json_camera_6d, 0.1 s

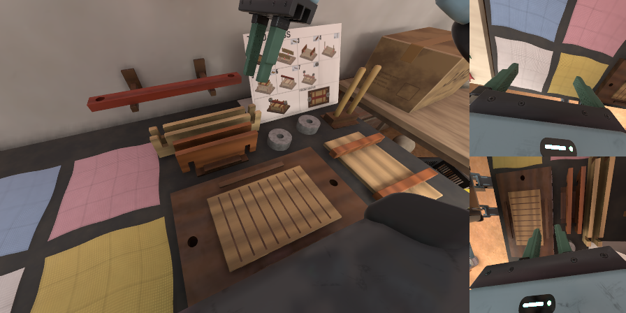R 38 -148 280, -21 78 59, -53 -60 60, 28. L -469 83 152, 0 64 77, 93 -29 24, 110. Base. Head -22 50. Camera 413, 0 -64 -77
{"right": {"position": [0.038, -0.148, 0.280], "rotation": [-0.822, 0.183, -0.539, -0.528, -0.599, 0.602], "gripper": 0.028}, "left": {"position": [-0.469, 0.083, 0.152], "rotation": [-0.374, -0.711, 0.596, 0.928, -0.286, 0.241], "gripper": 0.110}, "base": [0.000, 0.000, 0.000], "head": [-0.383, 0.873]}

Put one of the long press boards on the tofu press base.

{"right": {"position": [0.026, -0.152, 0.286], "rotation": [-0.855, 0.217, -0.471, -0.493, -0.623, 0.608], "gripper": 0.028}, "left": {"position": [-0.469, 0.083, 0.152], "rotation": [-0.374, -0.711, 0.596, 0.928, -0.286, 0.240], "gripper": 0.110}, "base": [0.000, 0.000, 0.000], "head": [-0.382, 0.873]}
